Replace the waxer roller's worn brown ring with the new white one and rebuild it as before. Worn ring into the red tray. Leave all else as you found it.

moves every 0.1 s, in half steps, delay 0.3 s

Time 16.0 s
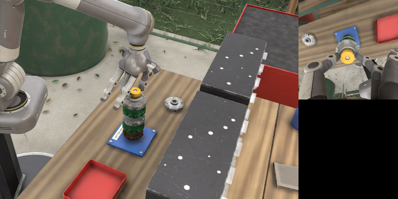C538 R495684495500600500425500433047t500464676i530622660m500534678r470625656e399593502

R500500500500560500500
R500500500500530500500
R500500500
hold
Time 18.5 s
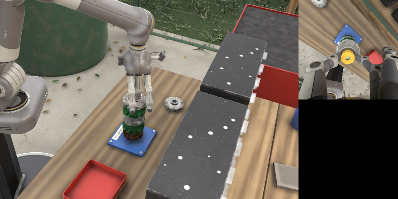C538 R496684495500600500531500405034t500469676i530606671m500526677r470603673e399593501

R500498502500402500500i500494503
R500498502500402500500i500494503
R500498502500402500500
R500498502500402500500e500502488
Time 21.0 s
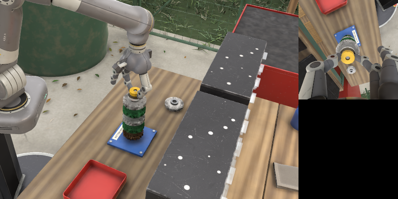C538 R495684496500600500435500576034t500469676i530595676m500526678r470597675e399593496

R500500500500534500500t500497500i500511494m500506500r500510494
R500500500500558500500t500497500i500517490r500515491
R502500502500582500500t500499500i500521486r500515490
R502500500500592500500t500501500i500516489r500513490
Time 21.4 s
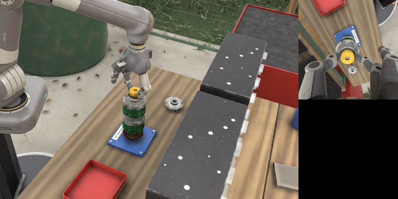C538 R495683496500600500441500581041t500465676i530596676m500529678r470599675e399593496

R502500500500594500500t500501500i500511491r500512491
R500500500500596500500i500506495r500509493
R502500500500598500500i500504497r500505496
R502500498500598500500r500502498
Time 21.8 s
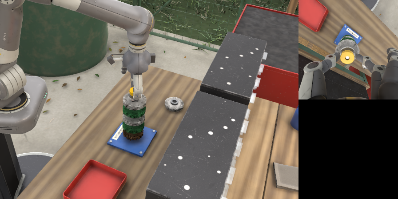C538 R496684496500600500494500600047t500463676i530617663m500534678r470615665e399593497

R500500498500598500500i500501499
R500498500500598500500
R500498500500598500500
R502500498500600500500
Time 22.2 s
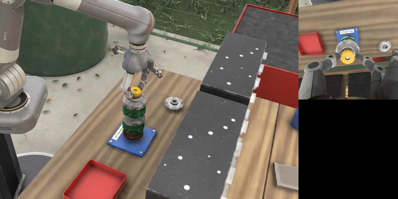C538 R496684496500600500563500578047t500464676i530625657m500534678r470624658e399593498

R500500498500598500500
R500500498500598500500
R498500498500600500500
R498500498500598500500
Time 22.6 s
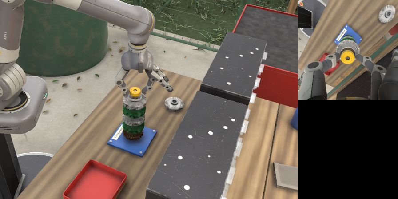C538 R496683496500600500599500512047t500464676i530624657m500534678r470625657e400593499

R498500498500598500500
R500500500500598500500
R500500500500596500500
R498500500500594500500
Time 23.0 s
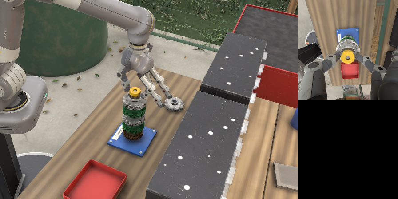C538 R496683495500600500580500441047t500464676i530625657m500534678r470625657e400593500

R498500500500594500500
R498500500500594500500
R500500500500594500500
R498500500500594500500
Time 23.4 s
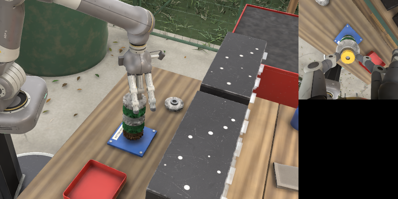C538 R496683495500600500519500402047t500464676i530625657m500534678r470625657e399593501

R498500500500594500500
R500500502500594500500
R500500502500596500500e499498496
R500500500500596500500
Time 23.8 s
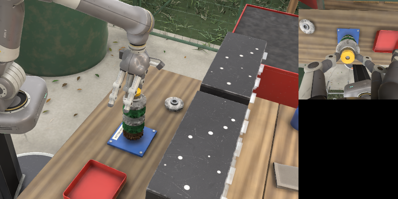C538 R495683495500600500449500414047t500464676i530625657m500534678r470625657e399593502

R500500498498586500500
R498500502500572500500
R501500504500548500500
R500500498500520500500
